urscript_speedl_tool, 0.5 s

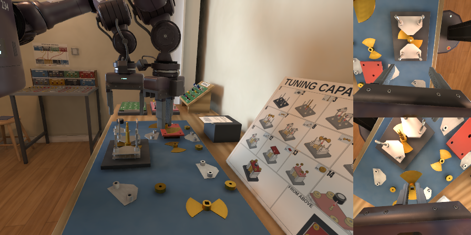R -26 161 484, 0 100 0, 57 0 82, 17. L -156 167 608, 0 100 0, -100 0 -9, 85. Base. Camera 1148, 1 29 96, 100 -4 0

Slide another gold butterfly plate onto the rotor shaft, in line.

speedl(in_tool([0.217, -0.028, -0.003, 0.00, -0.01, 0.02]), a=5) # right
rq_move(224) # right
speedl(in_tool([-0.223, 0.079, 0.051, 0.00, 0.01, 1.00]), a=5) # left
rq_move(58) # left
set_base([0.000, 0.000, 0.000])
